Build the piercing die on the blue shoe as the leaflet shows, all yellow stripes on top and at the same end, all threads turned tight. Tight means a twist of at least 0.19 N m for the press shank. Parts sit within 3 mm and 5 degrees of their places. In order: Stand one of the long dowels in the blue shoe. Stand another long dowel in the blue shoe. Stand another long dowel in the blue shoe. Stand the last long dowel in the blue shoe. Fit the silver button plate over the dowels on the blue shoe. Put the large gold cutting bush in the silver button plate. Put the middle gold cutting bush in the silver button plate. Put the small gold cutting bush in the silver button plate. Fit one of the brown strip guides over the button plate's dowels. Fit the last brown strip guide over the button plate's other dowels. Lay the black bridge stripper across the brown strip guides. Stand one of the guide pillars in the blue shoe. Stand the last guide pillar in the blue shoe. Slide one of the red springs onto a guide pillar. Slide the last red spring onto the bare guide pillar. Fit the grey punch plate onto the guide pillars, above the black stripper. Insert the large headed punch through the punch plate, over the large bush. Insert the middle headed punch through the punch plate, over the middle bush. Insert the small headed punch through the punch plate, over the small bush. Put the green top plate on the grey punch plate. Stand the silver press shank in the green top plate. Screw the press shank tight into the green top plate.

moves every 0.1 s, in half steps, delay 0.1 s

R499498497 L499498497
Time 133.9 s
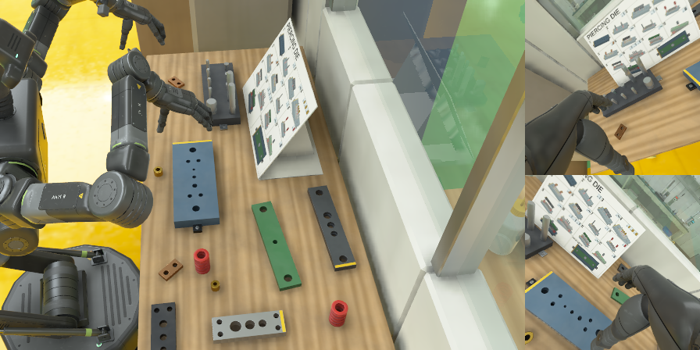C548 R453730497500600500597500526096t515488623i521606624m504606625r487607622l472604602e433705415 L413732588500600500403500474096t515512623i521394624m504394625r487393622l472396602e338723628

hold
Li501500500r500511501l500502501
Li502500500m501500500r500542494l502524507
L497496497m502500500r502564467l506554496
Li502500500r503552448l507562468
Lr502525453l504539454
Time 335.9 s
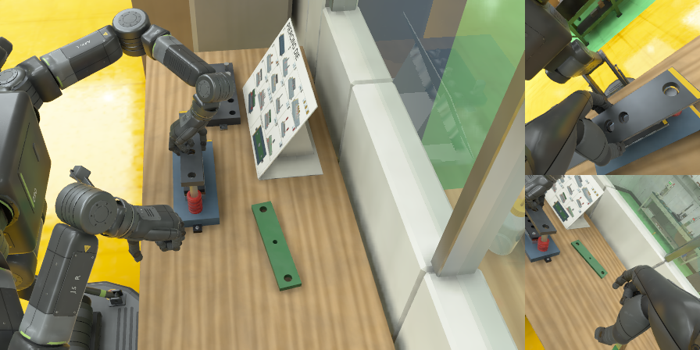C548 R454712393499600499585501553049t515503624i515590625m506543574r490540566l478539560e408710323 L456756502517599503597483516035t514480624i524427624m507433622r490457556l478458551e418700552

L497498501
L496498501
L496498501
L496500501
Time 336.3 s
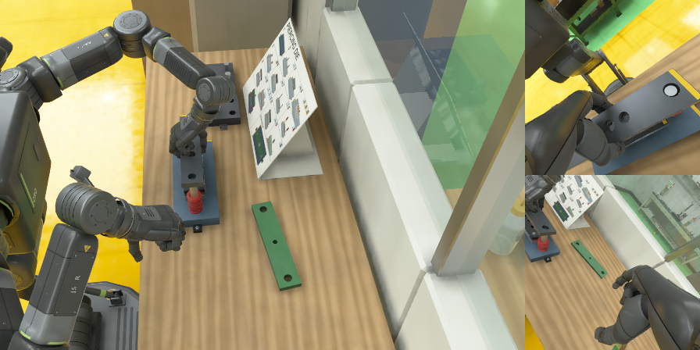C548 R454712393499600499585501553049t515503624i515590625m506543574r490540566l478539560e408710323 L456759502517599503597483516035t514480624i524427624m507433622r490457556l478458551e418701553

L496500499
L496500499
L496498501
L496498501e501496498
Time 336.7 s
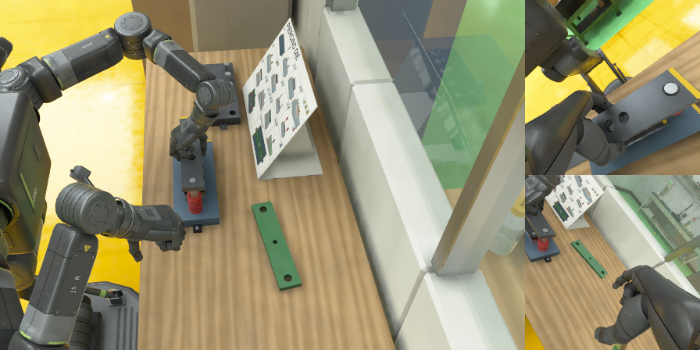C548 R454712393499600499585501553049t515503624i515590625m506543574r490540566l478539560e408710323 L456761502517599503597483516035t514480624i524427624m507433622r490457556l478458551e418702552

L497498501e501496498
L497498501e503502497
L496500501e503502497
L496500501e503502497
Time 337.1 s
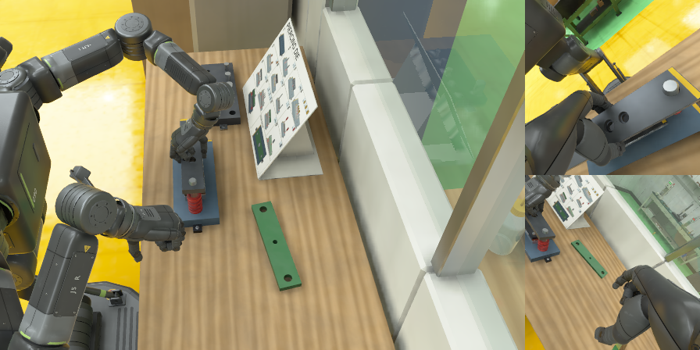C548 R454712393499600499585501553049t515503624i515590625m506543574r490540566l478539560e408710323 L456763502517599503597483516035t514480624i524427624m507433622r490457556l478458551e418703552

L496498501e500502500
L496500501e503502497
L496498501e503502497
L496500501e503502497
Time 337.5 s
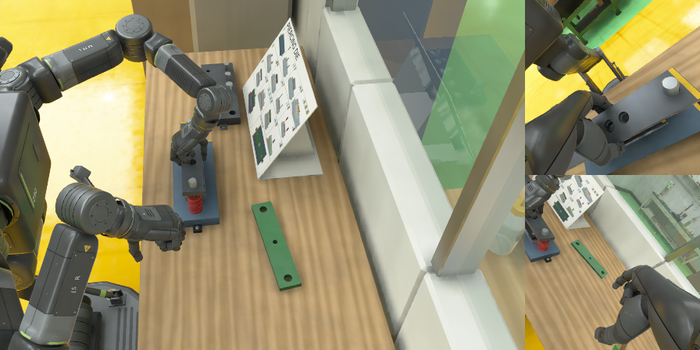C548 R454712393499600499585501553049t515503624i515590625m506543574r490540566l478539560e408710323 L456766502517599503597483516035t514480624i524427624m507433622r490457556l478458551e418704552

L496498501e500502500
L496498501e500502500
L497498501e503504497
L497500501e503504497
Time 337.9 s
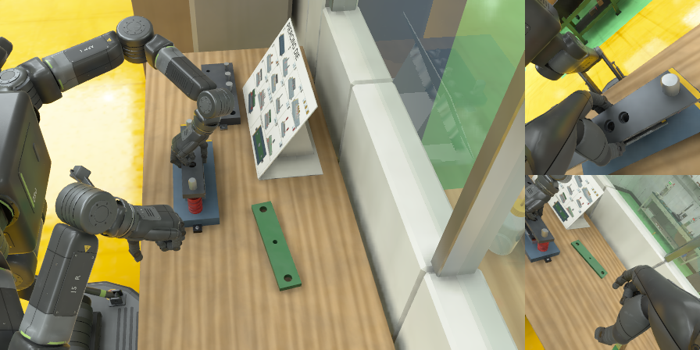C548 R454712393499600499585501553049t515503624i515590625m506543574r490540566l478539560e408710323 L456768502517599503597483516035t514480624i524427624m507433622r490457556l478458551e418705552

L496500499e504498495
L496498501e503500497
L496494501e500500500
Le500500500
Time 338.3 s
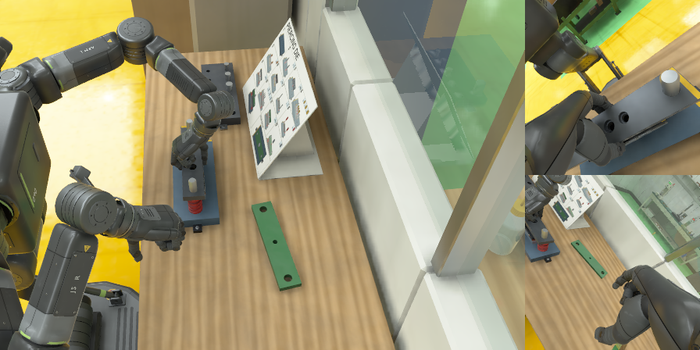C548 R454712393499600499585501553049t515503624i515590625m506543574r490540566l478539560e408710323 L456770502517599503597483516035t514481624i524428624m507433622r490457556l478458551e419706552

hold
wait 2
L497488501500500500500
hold
hold
